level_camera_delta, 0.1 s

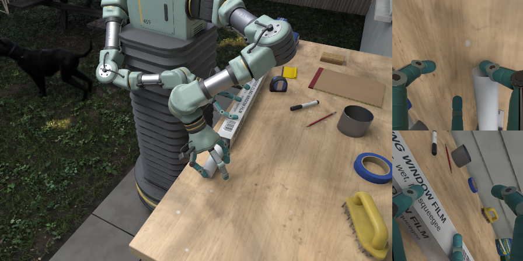R 166 600 851, 94 25 -22, -7 -48 -87, 113, tips 0 -64 147, 55 32 146, -56 32 146. L 72 645 557, 43 86 -27, -89 45 3, 75, tips 0 46 146, 39 -23 146, -39 -23 146. Camera 693, 1 66 75, 100 -1 0

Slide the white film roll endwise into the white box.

R499504500500500501502t500498500i500500500m498496500 L520499542517498495499t500499500i500500500m500500500
